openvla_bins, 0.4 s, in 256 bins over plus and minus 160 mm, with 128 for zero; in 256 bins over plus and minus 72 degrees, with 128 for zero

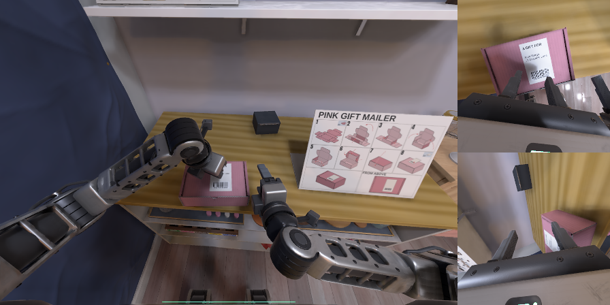R 96 79 449, -6 -43 90, 7 90 44, 70. L -53 58 474, 14 40 90, 90 34 -29, 48. Base. Head 0 48. Camera 1345, 0 -67 -74

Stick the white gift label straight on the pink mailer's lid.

128 128 128 128 128 128 162 71 93 112 128 128 128 162 128 128 128 128 128
